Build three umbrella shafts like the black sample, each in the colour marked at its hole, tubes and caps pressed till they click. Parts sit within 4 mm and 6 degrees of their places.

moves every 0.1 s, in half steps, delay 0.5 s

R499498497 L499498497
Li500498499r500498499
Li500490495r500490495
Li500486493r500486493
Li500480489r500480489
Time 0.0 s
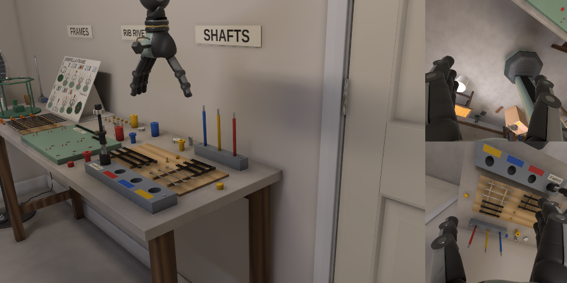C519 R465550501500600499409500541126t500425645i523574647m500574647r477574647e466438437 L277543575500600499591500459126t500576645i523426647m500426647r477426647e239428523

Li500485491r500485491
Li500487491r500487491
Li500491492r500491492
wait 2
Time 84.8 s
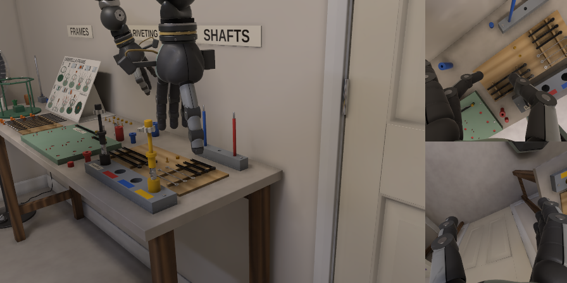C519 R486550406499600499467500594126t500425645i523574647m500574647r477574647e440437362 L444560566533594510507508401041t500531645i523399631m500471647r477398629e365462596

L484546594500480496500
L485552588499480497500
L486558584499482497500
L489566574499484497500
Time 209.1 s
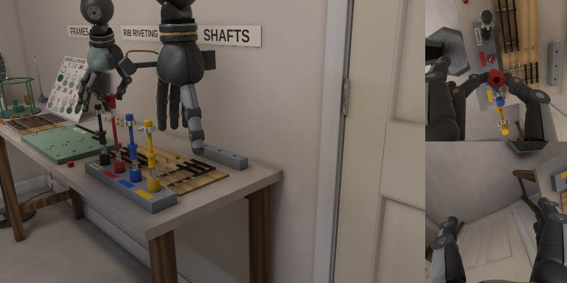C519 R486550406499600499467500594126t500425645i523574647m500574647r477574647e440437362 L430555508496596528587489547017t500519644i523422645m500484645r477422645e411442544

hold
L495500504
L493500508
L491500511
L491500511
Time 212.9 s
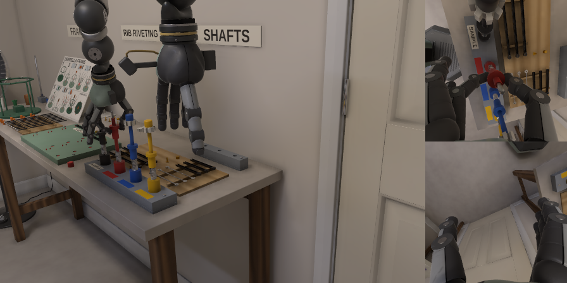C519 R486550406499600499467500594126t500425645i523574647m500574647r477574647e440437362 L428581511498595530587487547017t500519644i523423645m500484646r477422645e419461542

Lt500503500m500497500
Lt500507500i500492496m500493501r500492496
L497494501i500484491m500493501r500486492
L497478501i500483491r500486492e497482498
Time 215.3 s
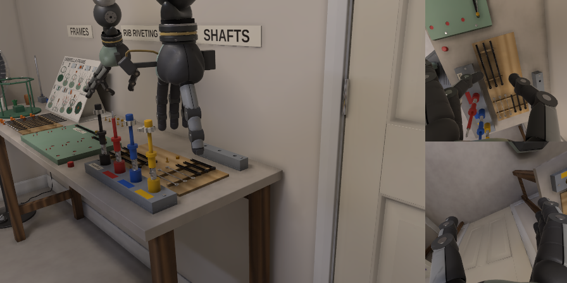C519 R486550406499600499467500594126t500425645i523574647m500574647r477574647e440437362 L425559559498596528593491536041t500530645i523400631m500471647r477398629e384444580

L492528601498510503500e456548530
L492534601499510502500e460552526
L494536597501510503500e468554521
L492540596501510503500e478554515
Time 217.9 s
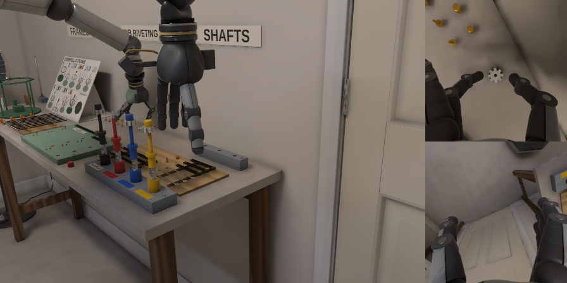C519 R486550406499600499467501594126t500425645i523574647m500574647r477574647e440437362 L420606641496597525600501509041t500530645i523400631m500471647r477398629e368492597

L496518491503518499500
L495520493503520499500
L496520495500518500500
L497520496500512500500t500499500i500498498m500502500
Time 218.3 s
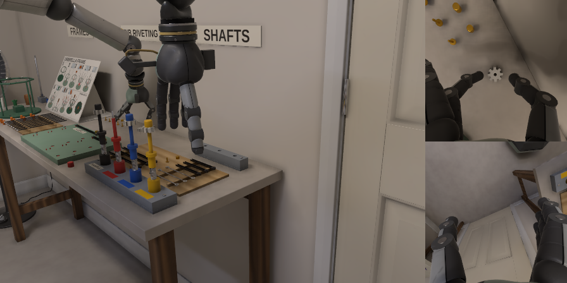C519 R486550406499600499467501594126t500425645i523574647m500574647r477574647e440437362 L420606641497597525600501509041t500530645i523400631m500471647r477398629e368492597

L499522497500506500500t500496500m500505500
L498522499
L498514499t500496500m500505500
Lt500496500m500505500
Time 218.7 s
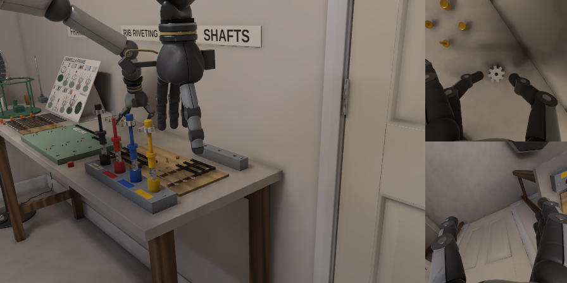C519 R486550406499600499467501594126t500425645i523574647m500574647r477574647e440437362 L419611639500597526600501496041t500530645i523400631m500471647r477398629e366493597

hold
Lt500496500m500505500
L497510498t500496500m500505500
L497506498t500496500
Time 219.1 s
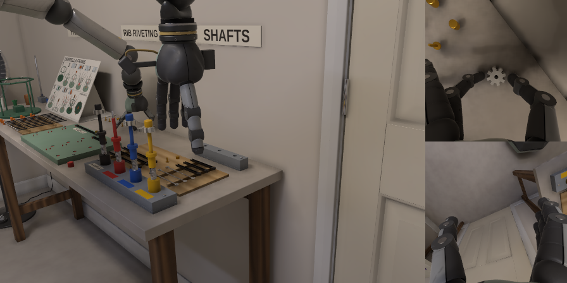C519 R486550406499600499467500594126t500425645i523574647m500574647r477574647e440437362 L420615639501597526600501492036t500528644i523400632m500474646r477398629e367495597

L495494497t500496500m500505500
L495476497t500495500m500505500
L498448492t500498500m500504499
L499424481500498500500t500495498i500499499m500511496r500504503
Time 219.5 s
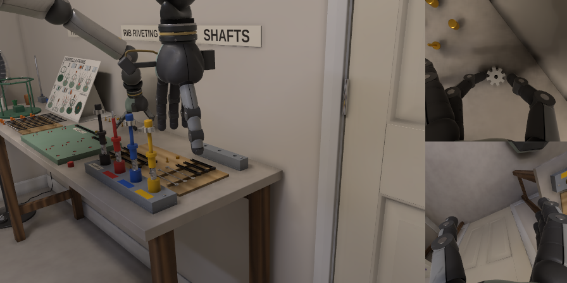C519 R486550406499600499467500594126t500425645i523574647m500574647r477574647e440437362 L420615639501597526600501492033t500527645i523400632m500476646r477398629e367496596

L501410462t500490496i500503502m500517493r500506505
L502408444500496500500t500489496i500506505m500518493r500506505
L502416430t500488496i500506505r500506505
L505424421500496500500i500504503r500506505
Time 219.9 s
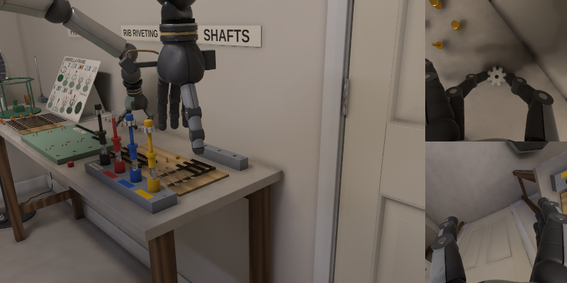C519 R486550406499600499466501594126t500425645i523574647m500574647r477574647e440437362 L420610639501597526600501492028t500525645i523400632m500479647r477398629e364492598

L507432414i500503502r500507505
L508436408499496502500i500503502r500507504e509472496
L506442403499496502500r500507504e519470495
L505446400499496502500i500502501r500507504e529474493
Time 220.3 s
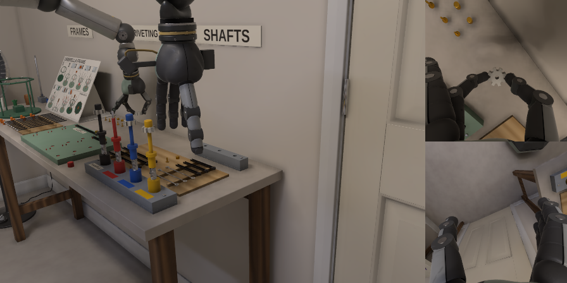C519 R486550406499600499467501594126t500425645i523574647m500574647r477574647e440437362 L420593630501597526600501494025t500524644i523406637m500481646r477403634e358485600

L506452398499496502500i500503501r500507504e538468489
L508456395500496500500i500503502r500507504e551454483
L507462394499496502500i500504502r500506503e563444473
L507460396499496502500i500505503e566442468
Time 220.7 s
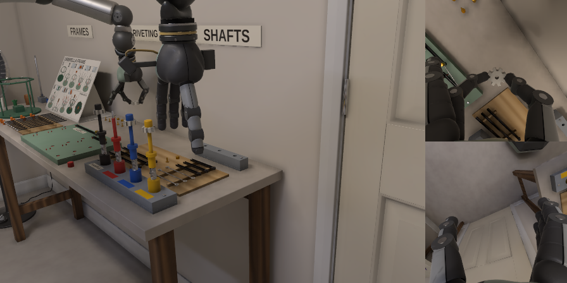C519 R486550406499600499467501594126t500425645i523574647m500574647r477574647e440438362 L422577609500597526600501496025t500524644i523410639m500481646r477412640e356477601

L507464394499494502500i500503501e570442461
L507468394i500503501e571446455
L506472395498496499500e568446448
L506472391498496499500i500504502r500501500e573442435
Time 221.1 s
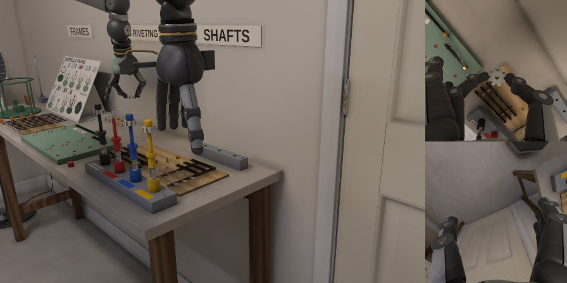C519 R486550406499600499467501594126t500425645i523574647m500574647r477574647e440437362 L424569589500596526600501499025t500524644i523413641m500481646r477419644e362471599

L508476392499496502500e574448429
L507478394499496502500e568466431
L508480392498496499500e565468424
L508484392498496499500e561464415
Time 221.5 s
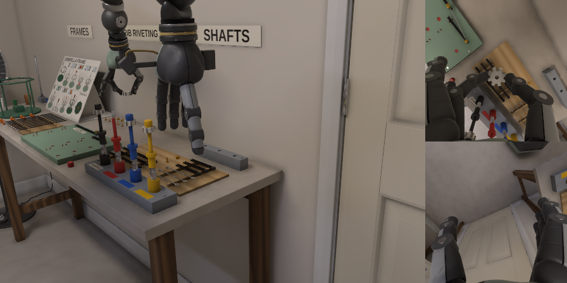C519 R486550406499600499467501594126t500425645i523574647m500574647r477574647e440437362 L426561564498597526600501503025t500524644i523418643m500481646r477422645e380455588

L506488391497496501500e559478414
L505494393499496502500
L508502392e556504417
L507510401498498499500e544494408
